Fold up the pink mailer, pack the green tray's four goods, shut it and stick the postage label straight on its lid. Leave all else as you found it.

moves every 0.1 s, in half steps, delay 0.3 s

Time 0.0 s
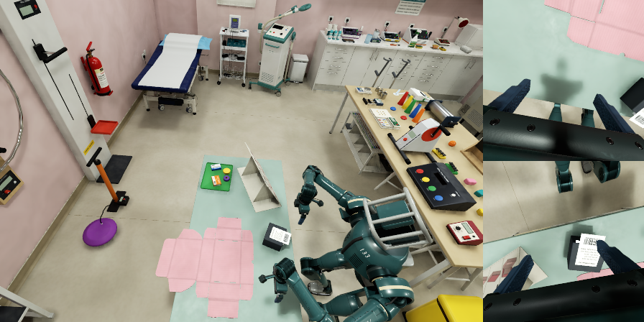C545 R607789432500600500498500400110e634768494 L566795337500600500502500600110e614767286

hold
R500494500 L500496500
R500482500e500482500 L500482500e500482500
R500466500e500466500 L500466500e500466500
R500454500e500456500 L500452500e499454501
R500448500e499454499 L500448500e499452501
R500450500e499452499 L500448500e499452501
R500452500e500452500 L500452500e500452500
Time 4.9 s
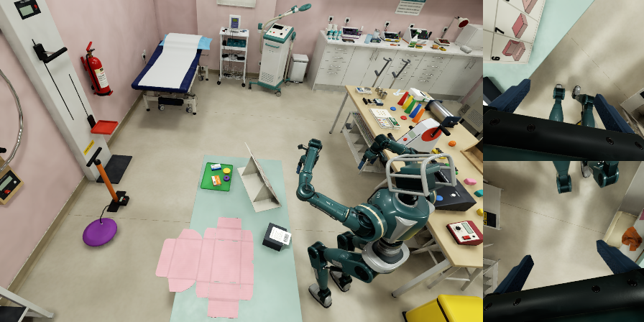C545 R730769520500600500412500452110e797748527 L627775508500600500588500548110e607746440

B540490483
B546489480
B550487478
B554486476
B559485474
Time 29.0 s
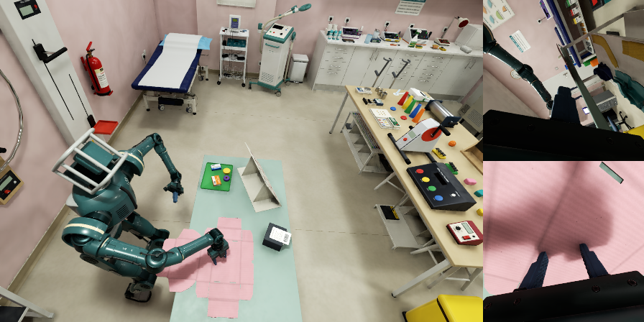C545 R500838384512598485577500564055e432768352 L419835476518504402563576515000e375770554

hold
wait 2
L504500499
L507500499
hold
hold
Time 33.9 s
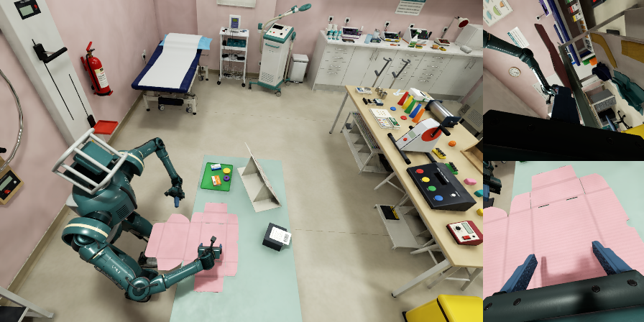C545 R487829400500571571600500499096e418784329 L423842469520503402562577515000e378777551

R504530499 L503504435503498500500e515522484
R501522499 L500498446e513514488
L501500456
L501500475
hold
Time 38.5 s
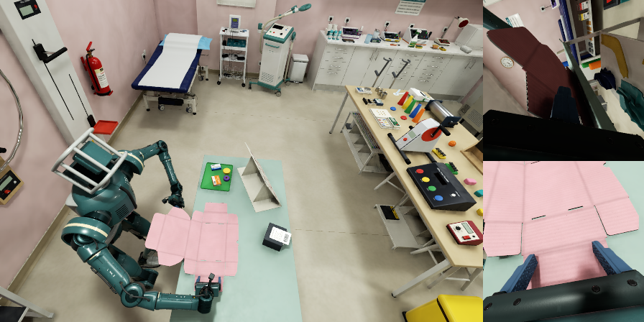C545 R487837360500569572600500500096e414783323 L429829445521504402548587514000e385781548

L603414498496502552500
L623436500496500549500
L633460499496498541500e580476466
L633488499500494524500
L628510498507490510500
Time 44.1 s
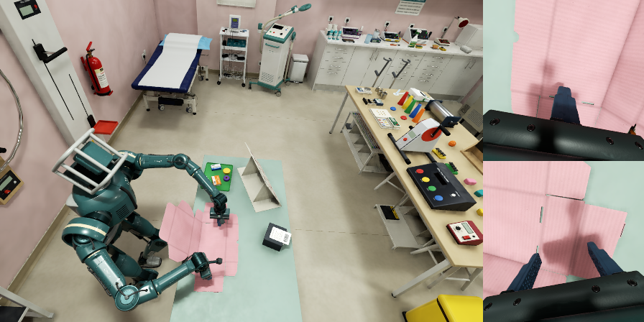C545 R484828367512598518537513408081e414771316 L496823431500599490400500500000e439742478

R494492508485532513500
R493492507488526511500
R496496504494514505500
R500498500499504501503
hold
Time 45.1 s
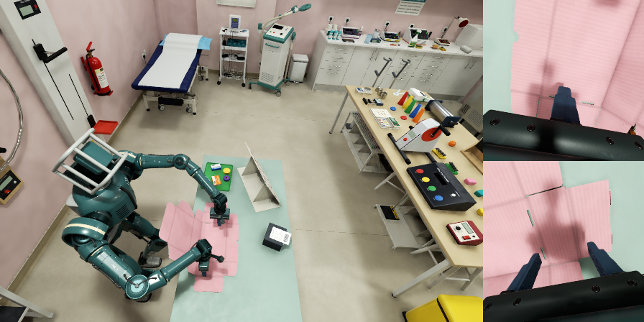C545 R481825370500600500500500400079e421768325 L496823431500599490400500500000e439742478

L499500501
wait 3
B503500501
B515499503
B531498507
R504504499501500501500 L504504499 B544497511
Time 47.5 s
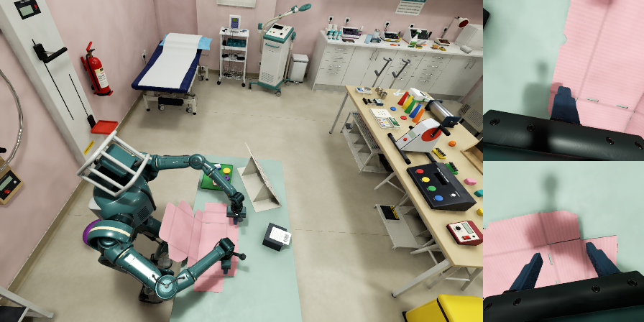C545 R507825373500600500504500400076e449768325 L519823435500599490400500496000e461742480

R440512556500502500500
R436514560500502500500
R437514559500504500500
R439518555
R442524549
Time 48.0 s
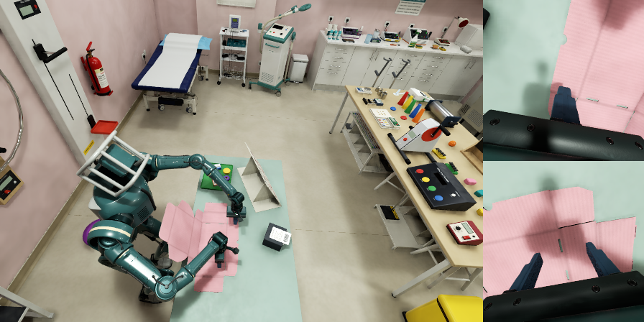C545 R497827383500600500503500400076e448770325 L519823435500599490400500496000e461742480

R457534536501500501500
R472542523
R485538511
R493530504
R484516501
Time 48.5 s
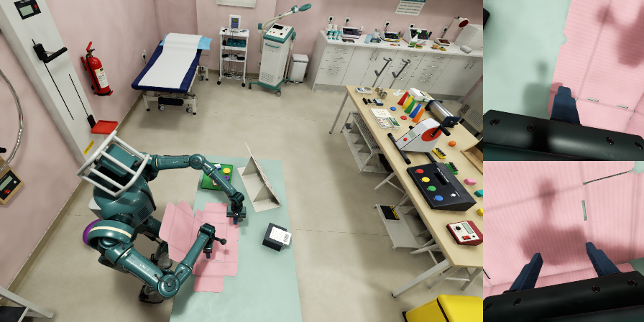C545 R483833396500600500501500400076e449776329 L519823435500599490400500496000e461742480

R470510500
R456510499
R448510499
R450510499
R460510498
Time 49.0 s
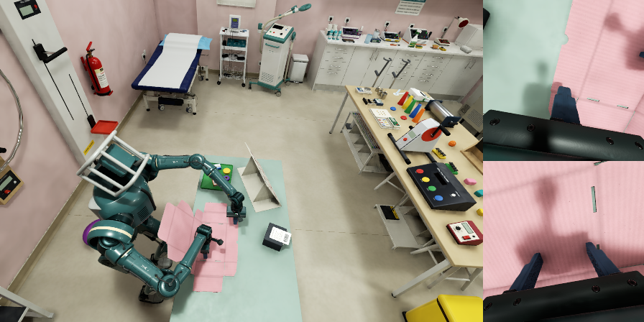C545 R478839398501600499501499400076e448778329 L519823435500599490400500496000e461742480

R477512499
R487514498
hold
hold
R496496498 L513518491500504500500
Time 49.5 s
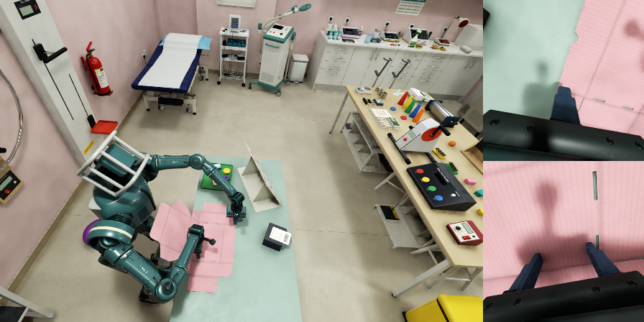C545 R469839397501600499501499400076e446780326 L519823435500599490400500496000e461742480

R501478504 L526536484500508500500e503558468
R519476521501504501500e507490502 L529550482500510500500e501576453
R529488538500506500500e525494540 L528552486500510500500
R529506544500506500500 L519552488
R525518537500504500500 L512546495
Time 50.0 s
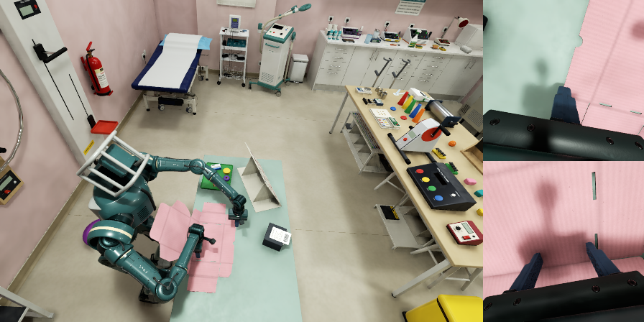C545 R470836398500600500501500400076e446779326 L523828432500599490400500500000e462748476

R515524519 L507534499
R504526507 L503526500
R500518500 L501514499
hold
hold
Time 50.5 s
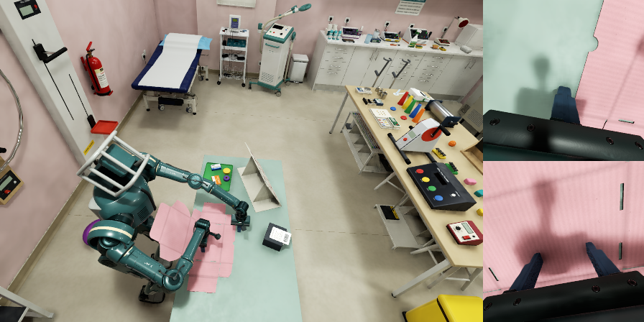C545 R475839406500600500497500400076e450780335 L526839431499599489400500504000e459764463

R499526499 L494506500500502500500
R500534500 L483500499
L476498500499502501500
L482496500
R499534499 L491492502500500494500
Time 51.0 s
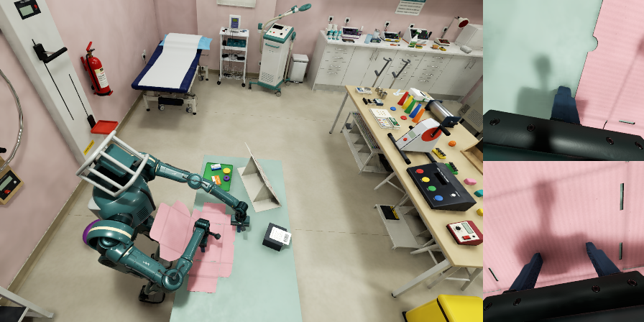C545 R475839406500600499497500400076e450780336 L526839431500600490400500505000e459765463

L491486502499500490500
L490472501500498482500e503444551
L487462501499496474500e498430558
L482460500499498472500e493430555
L479464500499498472500e491440543
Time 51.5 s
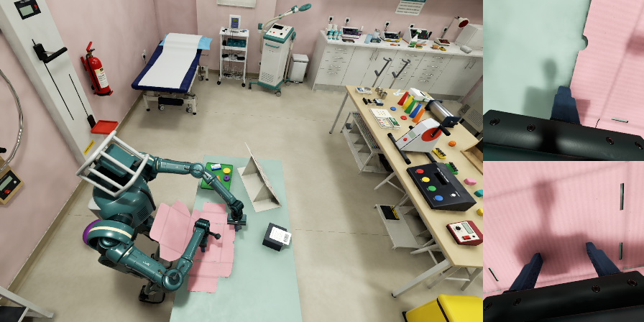C545 R475839407500600500497500400076e450780336 L522836431508599489400508504000e462754475

L477470502499498474500e490452536
L486474499497498481500e491470529
L504484499500500506500
L524496500501502528500
L530516497502504536500
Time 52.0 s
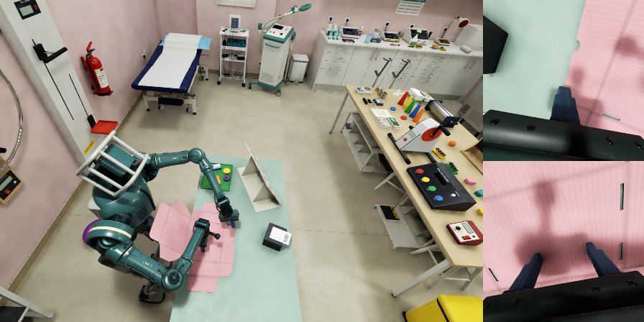C545 R475839407500600499497499400076e450780336 L517826431534593489406534502000e460738488

L527534497501504531500
L527542497501502528500
L524538497500502524500
L514526498501502516500
hold
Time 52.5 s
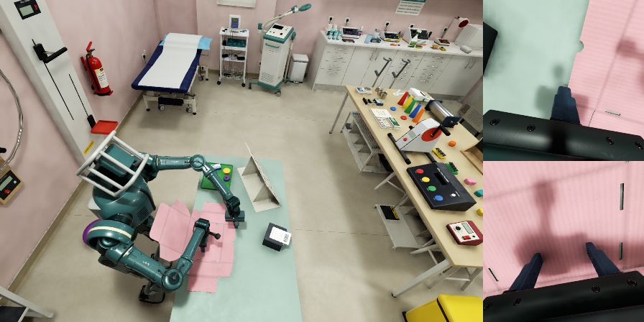C545 R475839407500600499497499400076e450780336 L522829431512599489401513504000e462748483

hold
hold
hold
hold
L506504500
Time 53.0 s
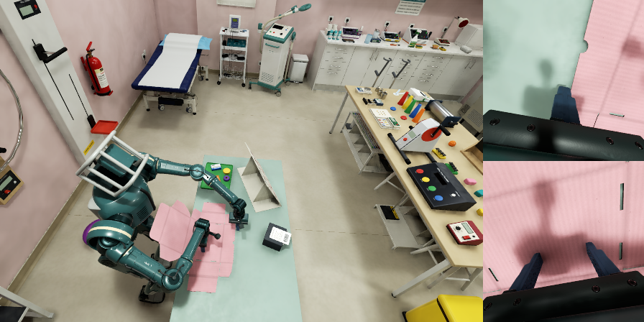C545 R475839407500600499497499400076e450780336 L524832430503599489400503505000e462757473

L507506502
L506506500
hold
hold
hold
L507522502501500504500
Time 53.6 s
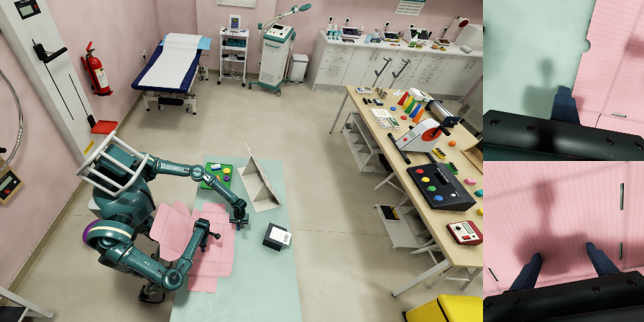C545 R475839407500600499497499400076e450780336 L525833431503599489400504505000e461758473

L510536502501500507500
L503534500500500506500
L496520501500500503500
L489512502
L484504501500500500500
L490494501500500494500
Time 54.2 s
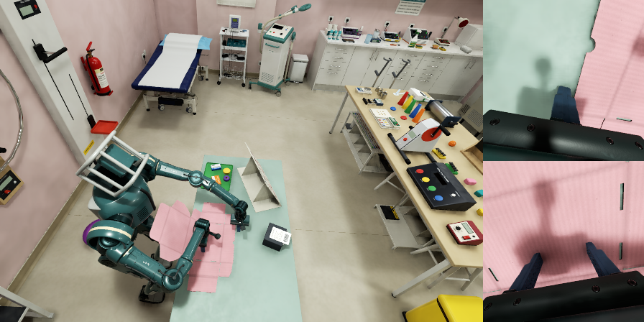C545 R475839407500600499497499400076e450780336 L526837431500599490400501505000e460763466

L494484500499500487500
L494476500498498483500
L492472500498498483500
L489472499499500490500
L484474501500500500500
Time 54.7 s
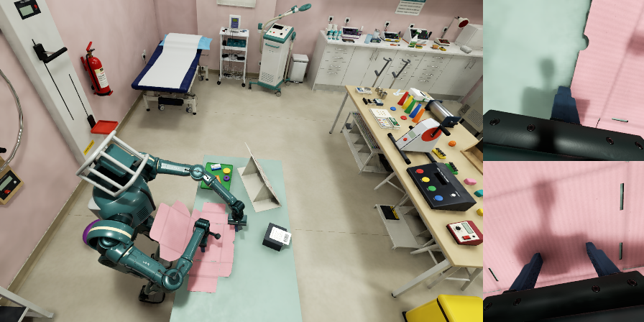C545 R475839407500600499497499400076e450780336 L522837431505599490400505505000e462757476

L479480500501502516500
L473488500501504528500
L465498500503504543500
L455502503501508552500
L439504519491524553500
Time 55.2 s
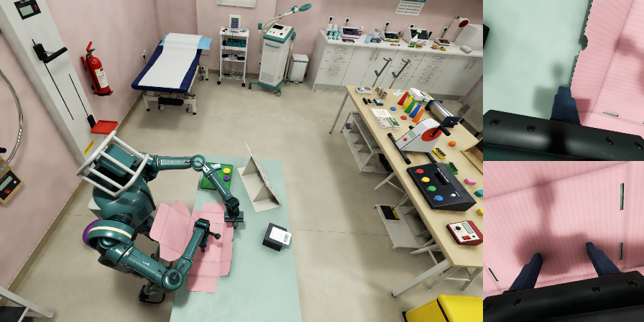C545 R475839407500600499497499400076e450780336 L519829431511599489401511504000e462748484

L427508536482540546500
L433514530473550530500
L439516509467554514500
L437522487462556502500
L438524473461554495500
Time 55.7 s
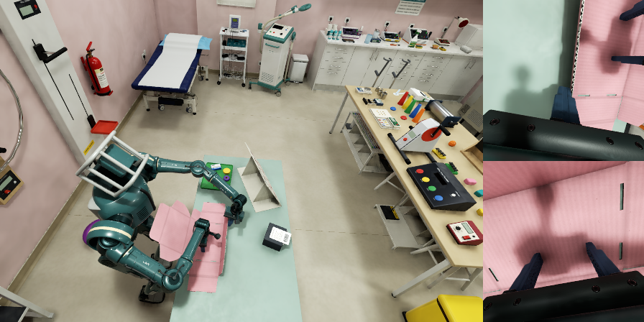C545 R475839407500600500498500400076e450780336 L508827434472595485405475520000e462755480

L450524475462548491500
L467526487467544490500
L475530493475534493500
L478532496485524498500
L480530496491514502500
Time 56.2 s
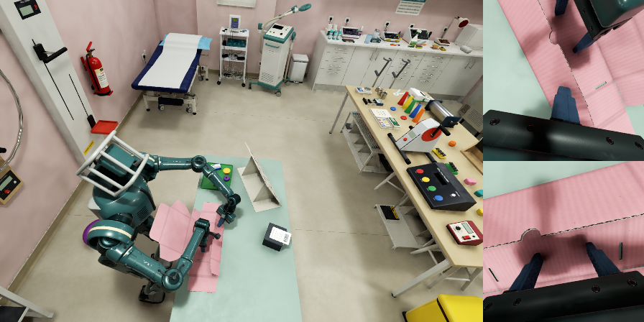C545 R475839407500600499498500400076e450780336 L494830433463589472426490567000e460759494

hold
hold
hold
hold
hold
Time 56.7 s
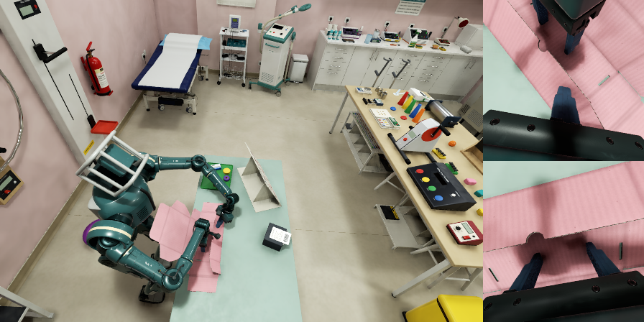C545 R475839407500600499498499400076e450780336 L492832432463587466438504579000e459762497

hold
hold
hold
hold
hold
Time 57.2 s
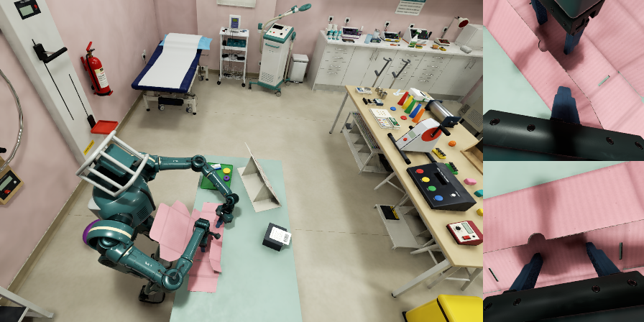C545 R475839407500600499498499400076e450780336 L492832432463586467439504579000e459762497

L511506503486518496500
L535492509469536490500
L556480509461542481500
L561472499460544477500
L564476494461540465500
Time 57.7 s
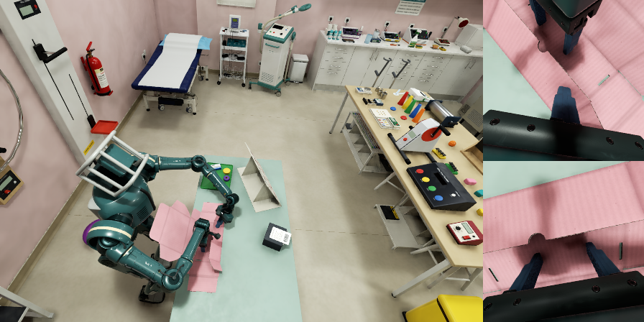C545 R475839407500600499498500400076e450780336 L492832432462586465443508582000e459763497

L563490495463534458500
L559514512470520454500
L548530524480508456500
L530524521489502472500
L514512509496500490500
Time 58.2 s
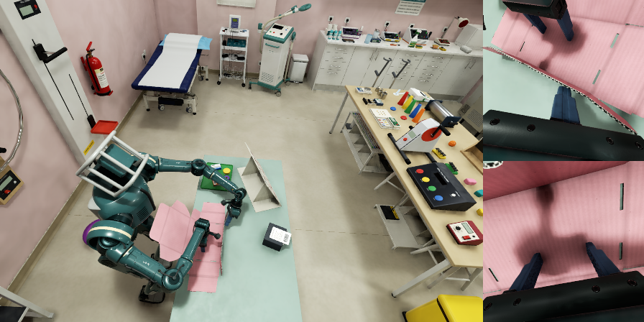C545 R475839407500600499498499400076e450780336 L507825432468580450483548586000e459766492

hold
L503504500
L504504502496498498500
L512502519481494488500
L516502539467492476500
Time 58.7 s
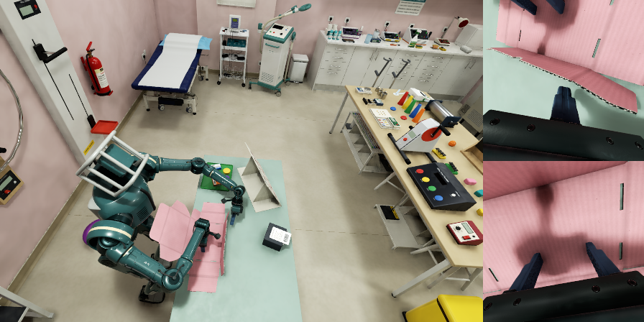C545 R475839407500600499498499400076e450780336 L514829436483580443498558582000e457769498

L513506556473492479500
L504510564486496491500
L499512562
L491510553
L471500540
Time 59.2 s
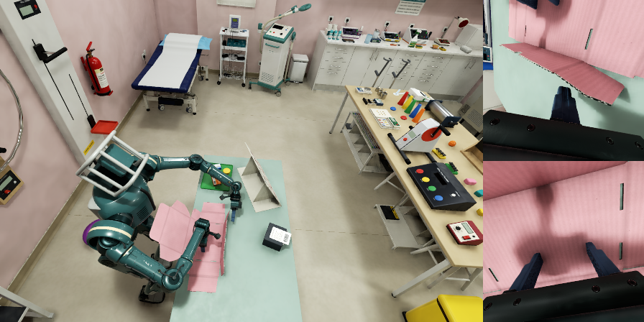C545 R475839407500600499498499400076e450780336 L516829443496571430503570571000e451773511

L451490523503500500500e466480560
L432488505518500500500
L422494484537500499500
L436498455548502500500
L455498432551502500500
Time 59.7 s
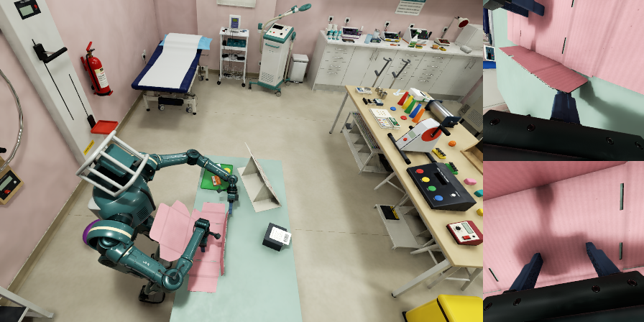C545 R475839407500600499498500400076e450780336 L509829455497570429503571570000e444772523

L484498426533500500500
L504500427
L522506435501500501500
L532510439
L532514458
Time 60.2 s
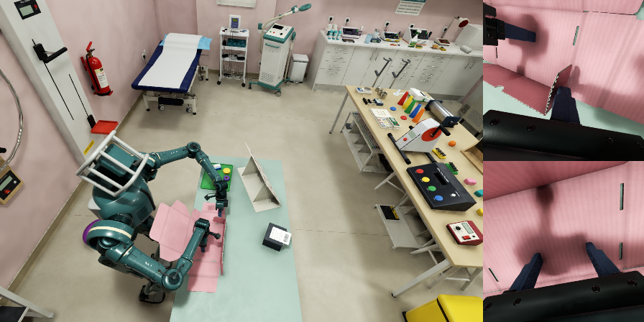C545 R475839407500600499498500400076e450780336 L495827444499591459504541591000e448759521

L521512481
L490498522
L467488556
L472492576497500500500
L487502579493500501500
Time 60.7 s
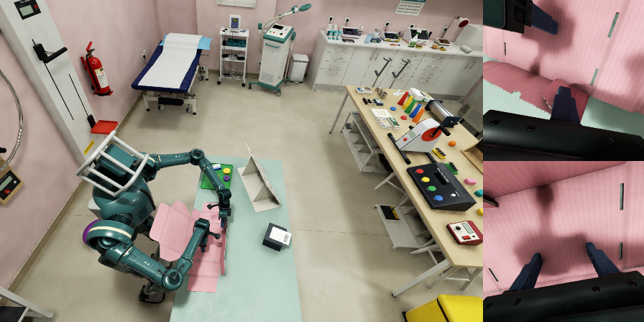C545 R475839407500600499498499400076e450780336 L500829431498591460504540591000e455761509

L496504576489502497500
L493500576488502492500e445498568
L468502575485502489500
L439506573481502488500
L417512569479504486500
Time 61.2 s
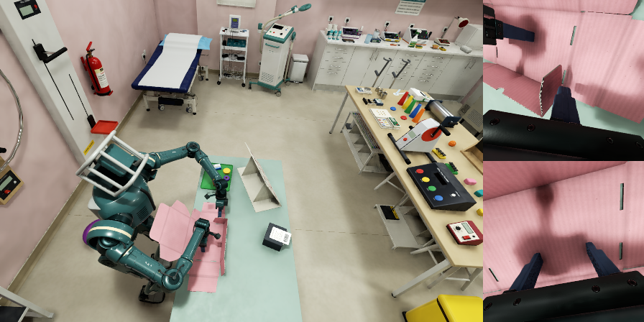C545 R475839407500600500498500400076e450780336 L494827449499589455505545589000e445760526

L407514562479504486500
L399518543481504488500
L394520523481502488500
L397522511481502488500
L406520509482504489500
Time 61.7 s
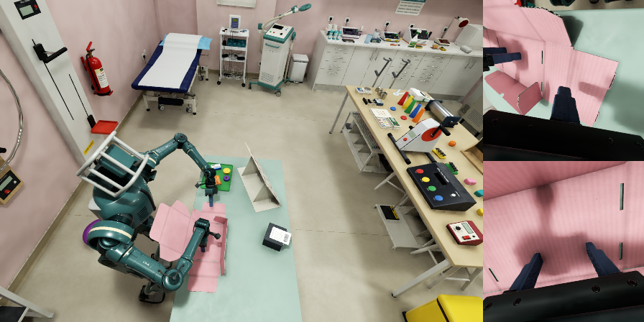C545 R475839407500600500498500400076e451780336 L477829468509580441513558580000e419761547

L445512504489502494500
hold
L501504499
hold
L502504496
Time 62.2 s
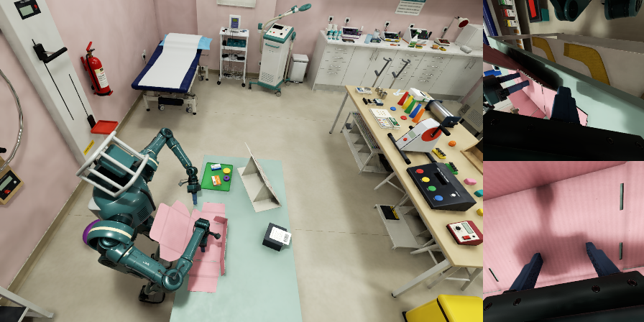C545 R475839407501600499497500400076e451780336 L453833472516569429522568570000e396759555

L492506473497502500500
L482510447496502498500
L488510436496500498500e540516488
L505504442
L533490465
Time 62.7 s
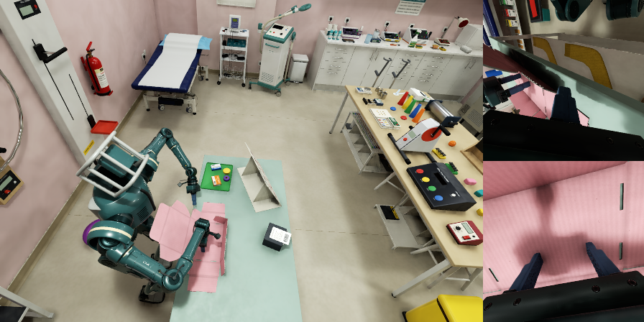C545 R475839407500600499497499400076e451780336 L452833469516568428522568570000e397759555

L557476486503502503500
L574466487521504511500
L578464473541506519500
L566470451555504523500e644478427
L542480433557500524500e649470406
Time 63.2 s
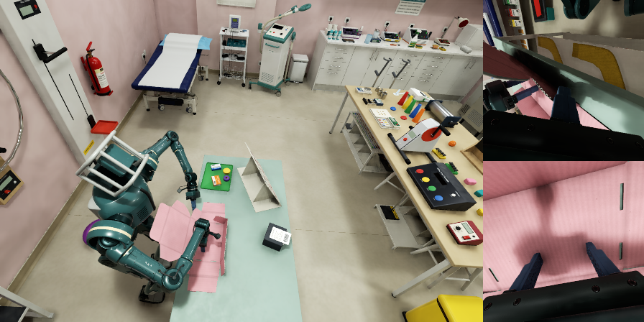C545 R475839407500600499497499400076e450780336 L455832458516567428523569569000e407762552

L515490427537498515500e611480414
L495500429514500506500e566496438
L481512437501504507500
L473522446501506513500
L478524463501504513500
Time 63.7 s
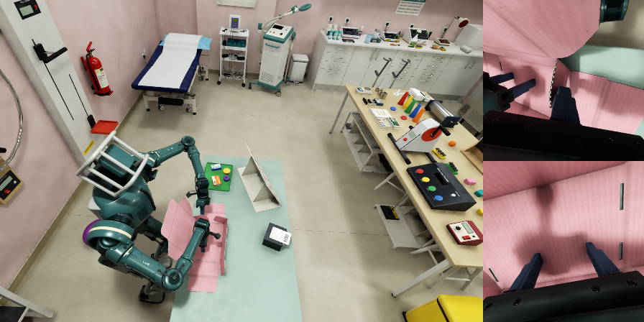C545 R475839407500600499497499400076e451780336 L468825445500592460515539591000e439758533

L488518484
L513494521497498494500
L537474553497494484500
L536478573494494487500
L523496576495498494500
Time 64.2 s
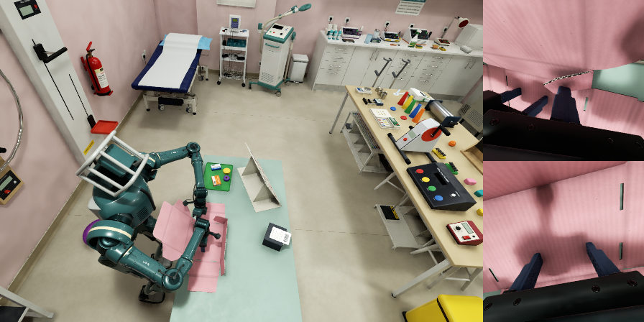C545 R475839407500600499497499400076e450780336 L462829433492592462515539591000e446761524

L520500579507498499500
L527498581518496502500e476476524
L540506590527494503500
L553516601532492503500
L557522602535490503500
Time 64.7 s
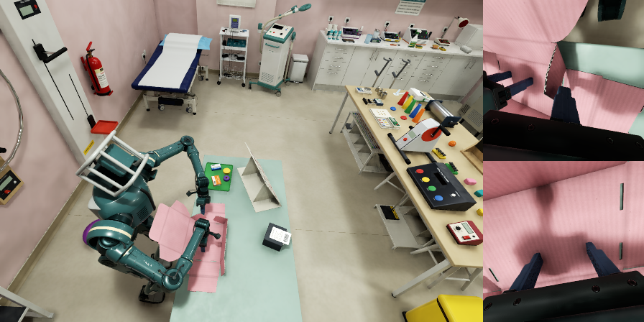C545 R475839407500600499497499400076e450780336 L469825451501592460515539591000e434758537

L556528595532492503500
L551532581530492503500
L542536567527494503500
L530540546520496501500
L518546526e510506491
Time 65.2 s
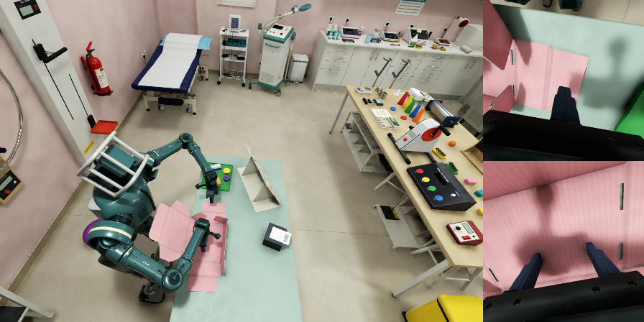C545 R475839407500600499497500400076e451780336 L481828476501599486508514599000e434754538

L511542515e506508492
L505530506
L503518500
hold
L504504499
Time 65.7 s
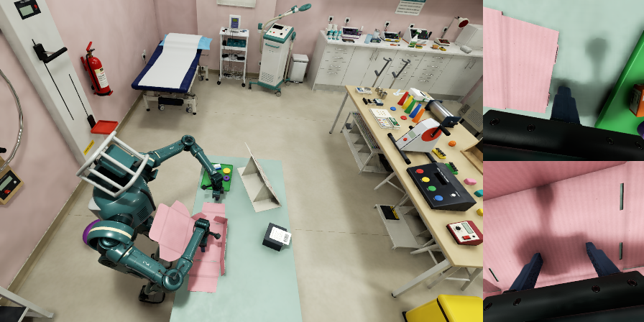C545 R475839407500600499497499400076e450780336 L487838487500600500504500600000e437756535

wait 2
L503506492500498500500
L501506483
L500506473
L499504469
L498496477493498501500
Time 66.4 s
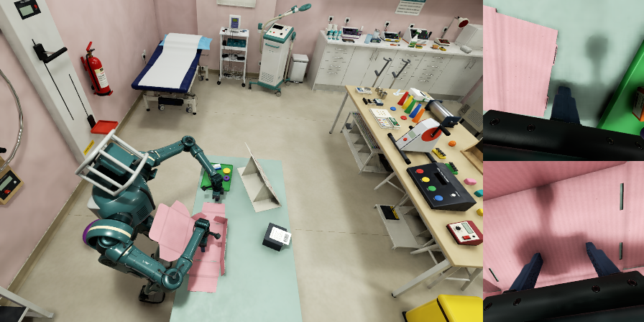C545 R475839407501600499497499400076e450779336 L487840487500600500504500600000e437757534

L502486490484498501500
L503474492472500501500
L502470490462500502500
L501468486452500503500
L501468483445502501500
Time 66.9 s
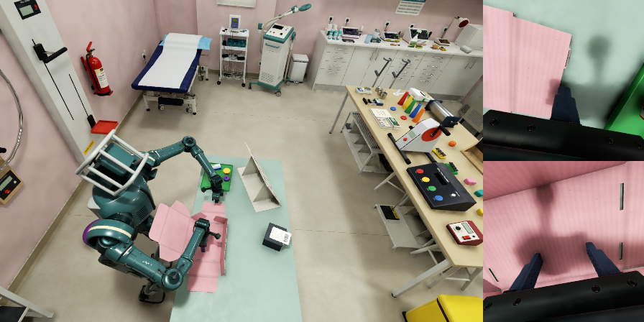C545 R475839407500600499497499400076e450779336 L487838483500600496503504600000e437757534

L500476479440502502500
L500488473443500503500
L499502463449500503500
L498508456455500503500
L500488455472500501500
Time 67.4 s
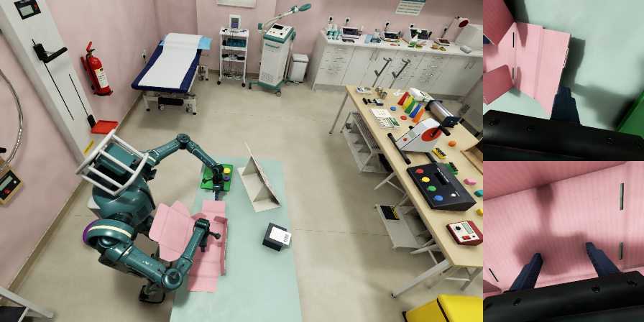C545 R475839407500600499497500400076e450779336 L487830481499589454503546589000e427760542

L502458460
L504440453
L502444445
L502450434e525476489
L501458426
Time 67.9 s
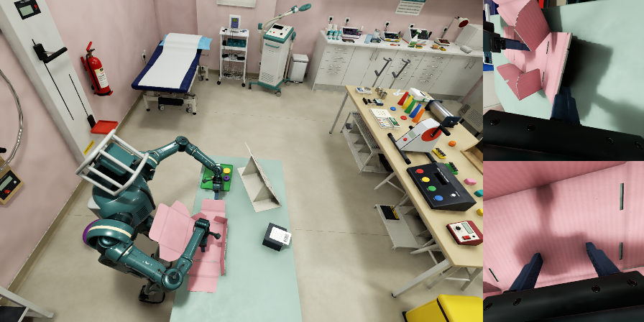C545 R475839407500600499497499400076e450779336 L486826471498571430502571571000e425765543

L501470421
L501482421503500500500
L501496424506500500500
L501506426508500500500
L501516435508500500500
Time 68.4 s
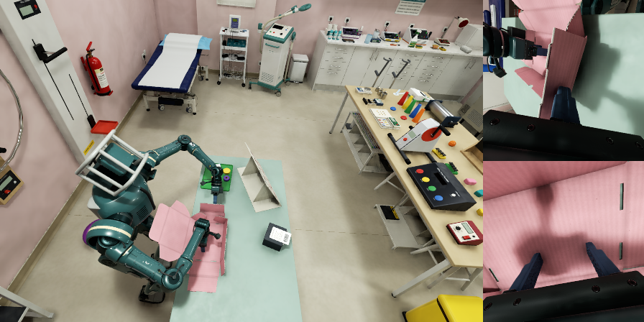C545 R475839407500600499497499400076e450779336 L486813453498571430502570571000e431760539

L501518456508500500500
L504504510501500501500
L504486558496502501500
L505490574493500501500
L506500564493500501500
